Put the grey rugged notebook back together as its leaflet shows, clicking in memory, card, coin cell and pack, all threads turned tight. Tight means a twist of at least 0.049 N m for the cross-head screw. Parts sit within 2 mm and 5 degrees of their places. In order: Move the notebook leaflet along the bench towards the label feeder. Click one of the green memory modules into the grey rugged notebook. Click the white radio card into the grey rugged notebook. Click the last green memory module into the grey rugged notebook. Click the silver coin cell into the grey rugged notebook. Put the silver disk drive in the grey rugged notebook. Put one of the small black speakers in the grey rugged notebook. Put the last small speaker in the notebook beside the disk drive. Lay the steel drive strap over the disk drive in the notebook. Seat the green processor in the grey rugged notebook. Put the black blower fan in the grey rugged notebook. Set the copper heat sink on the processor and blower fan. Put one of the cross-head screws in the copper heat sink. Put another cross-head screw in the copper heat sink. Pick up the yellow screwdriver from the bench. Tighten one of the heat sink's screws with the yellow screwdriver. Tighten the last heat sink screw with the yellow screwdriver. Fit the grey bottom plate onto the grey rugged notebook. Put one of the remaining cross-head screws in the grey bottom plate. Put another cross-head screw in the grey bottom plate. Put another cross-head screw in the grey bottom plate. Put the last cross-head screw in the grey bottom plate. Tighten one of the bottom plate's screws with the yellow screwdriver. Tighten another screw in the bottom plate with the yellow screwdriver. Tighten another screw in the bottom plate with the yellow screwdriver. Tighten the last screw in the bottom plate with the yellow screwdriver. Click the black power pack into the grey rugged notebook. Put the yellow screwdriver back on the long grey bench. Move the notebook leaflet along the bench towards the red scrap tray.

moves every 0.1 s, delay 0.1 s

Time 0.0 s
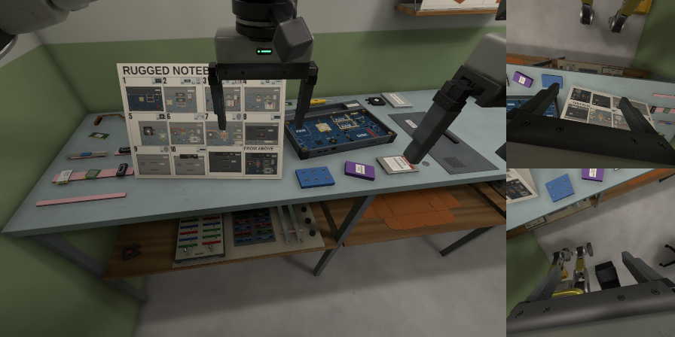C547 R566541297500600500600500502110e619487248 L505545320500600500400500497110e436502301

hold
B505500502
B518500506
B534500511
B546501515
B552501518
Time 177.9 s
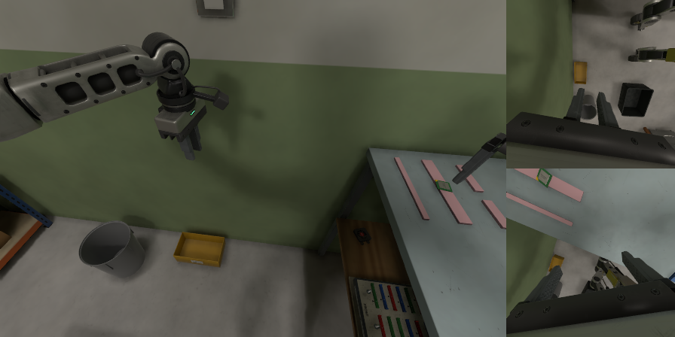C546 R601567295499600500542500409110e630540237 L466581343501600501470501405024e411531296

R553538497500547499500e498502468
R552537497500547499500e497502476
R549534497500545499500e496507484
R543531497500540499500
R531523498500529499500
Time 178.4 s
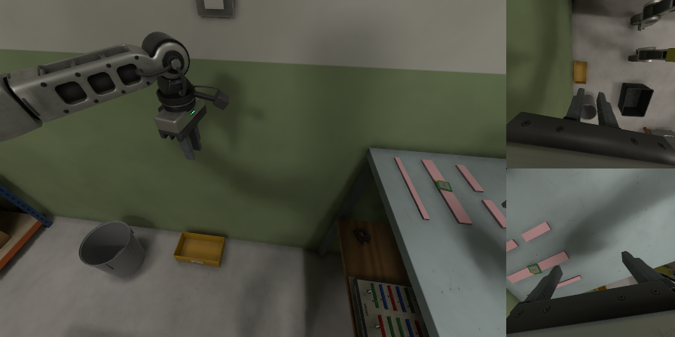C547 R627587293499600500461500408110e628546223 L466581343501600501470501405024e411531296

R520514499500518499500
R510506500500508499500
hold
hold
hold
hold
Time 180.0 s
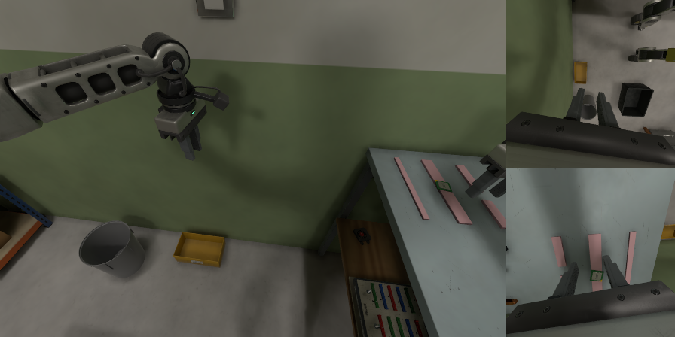C546 R633593321500600499400500497047e628513254 L466581343501600501470501405024e411531296

R497510527501524500500
R498514515501513500500e488500522
R500516506501506500500e491499515
R500515502
R500513501
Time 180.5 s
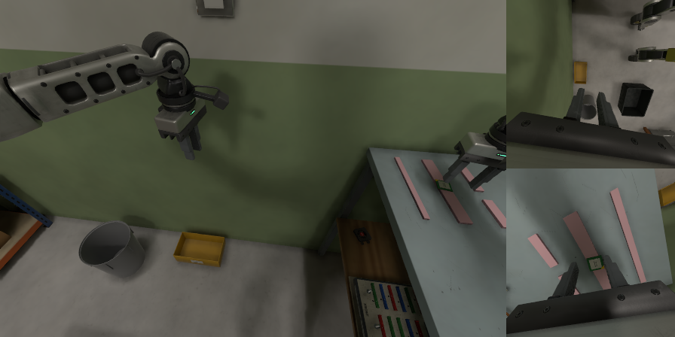C547 R632599334500600500407500536047e619510271 L466581343501600501470501405024e411531296

R500509500
R500505500
hold
R500500500
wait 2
R498501504500499500500
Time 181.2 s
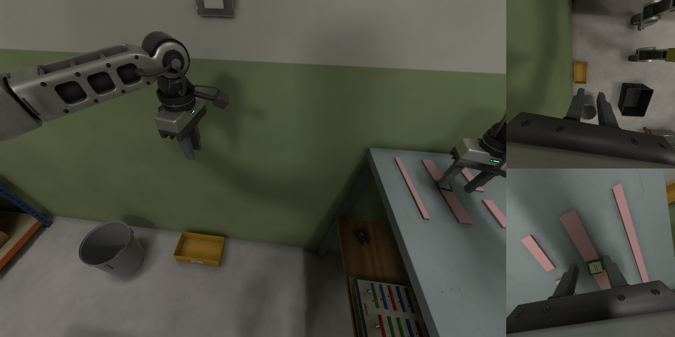C547 R632602334500600500406500535047e619511273 L466581343501600501470501405024e411531296

R497503507e494501510
R497504506499499500500e493500509
R499505502e495500506
R500507500e494498507
R500509499e493497508
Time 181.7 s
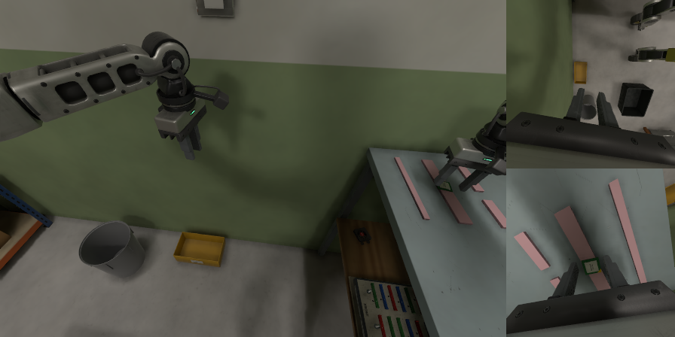C547 R631604336500600500406501534047e616512276 L466581343501600501470501405024e411531296

R500508500e491496510
R500507500e490496511
R500504501e491497510
R500502500e494497505
R501501500e498499501
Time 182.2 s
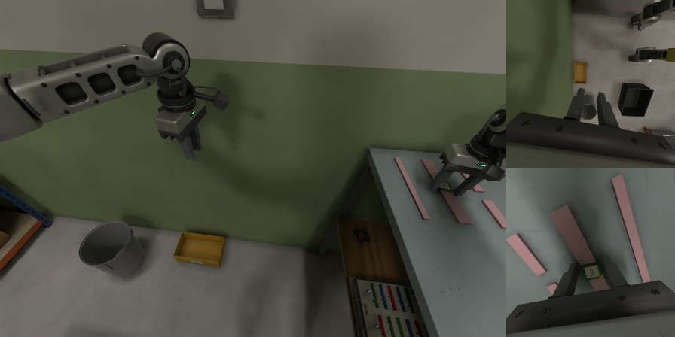C547 R631608336500600499406501534047e612510281 L466581343501600501470501405024e411531296

Re499499500
hold
R500500500500500500460
R500500500500500500460
R500500500500500500460
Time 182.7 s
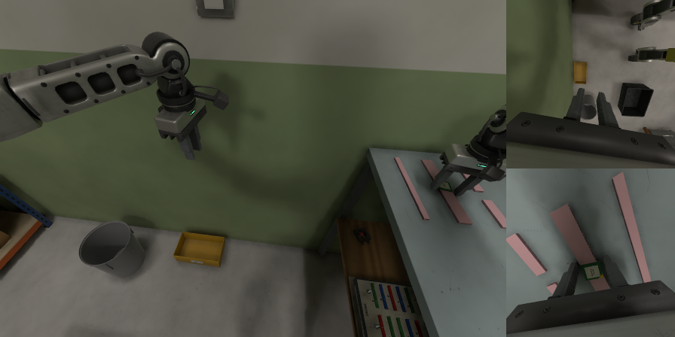C547 R631608336500600500406500534045e611510282 L466581343501600501470501405024e411531296

R500500500500500500490
R500500500500500500490
R500500500500500500490
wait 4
R500494500
R500486500
R499475498500498500500
